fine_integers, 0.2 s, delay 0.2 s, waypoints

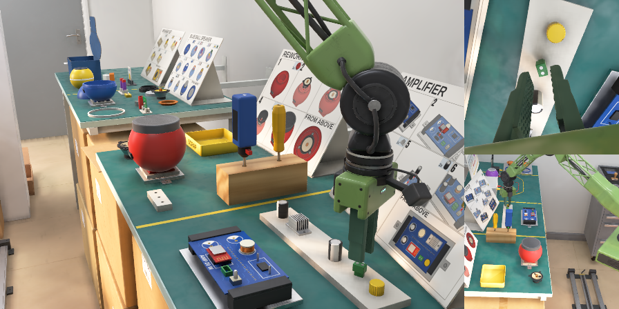R 1011 -48 965, -1 0 -100, -44 -90 0, 23. Base. Camera 967 -709 1333, -21 93 -31, 98 22 -1
101139,-4760,96450,-30616,7023,111,2289,0,0,0

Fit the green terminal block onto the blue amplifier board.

101139,-4760,96050,-30628,7012,79,2289,-3,3,-2
